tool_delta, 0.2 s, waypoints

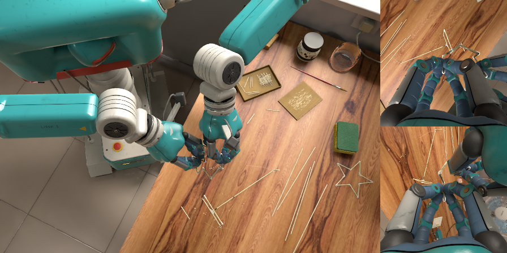R 12 698 187, 65 74 -16, 12 -31 -94, 5, tips 0 -9 123, 9 0 123, 0 9 123, -9 0 123. L 68 695 185, 8 83 -56, -58 -42 -70, 0, tips 0 6 122, 6 0 123, 0 -6 123, -6 0 123. Camera 953, 0 94 35, 100 0 0

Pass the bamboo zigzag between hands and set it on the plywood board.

R500500497500500500510t500496500i505500500m500507500r495500500 L500498500t500496498i491500495m500508496r508500495
